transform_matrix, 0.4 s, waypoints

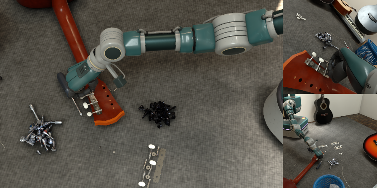R 612 -541 51, -1 0 -100, 97 -22 -1, 0, tips 18 40 106, 20 51 108, 7 44 70, -10 40 62, -21 39 56. Camera 823 -87 1004, -34 -33 -88, -80 60 8
matrix: 0.223 0.975 -0.006 0.612 0.975 -0.223 -0.003 -0.541 -0.004 -0.005 -1.000 0.051; gripper: 0.000; thumb: 0.018 0.040 0.106; index: 0.020 0.051 0.108; middle: 0.007 0.044 0.070; ring: -0.010 0.040 0.062; little: -0.021 0.039 0.056

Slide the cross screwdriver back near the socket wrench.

matrix: 0.224 0.975 -0.006 0.612 0.975 -0.224 -0.004 -0.540 -0.005 -0.005 -1.000 0.048; thumb: 0.018 0.042 0.105; index: 0.020 0.049 0.107; middle: 0.007 0.044 0.069; ring: -0.010 0.041 0.062; little: -0.021 0.040 0.055
